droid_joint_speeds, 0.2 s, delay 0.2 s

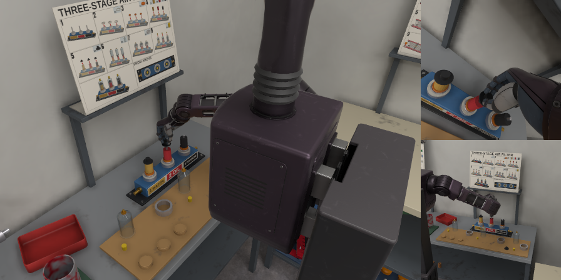R joints 34 54 -47 87 38 -53 41, 542 -331 163, 0 0 -100, 99 -17 0, 10, tips 12 28 104, 20 49 105, 6 52 105, -8 35 50, -18 34 46. Torso joints 851. Base. Camera -91 410 852, 42 -70 -58, -85 -53 2

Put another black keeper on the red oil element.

[-0.02, -0.03, -0.01, -0.04, -0.03, 0.04, 0.00, 1.00, 0.005, 0.003, 0.001, 0.000, 0.000, 0.000, 0.000, 0.000, 0.000, 0.000, 0.000, 0.000, 0.000, 0.000, 0.000, 0.000, 0.000, 0.000, 0.00]
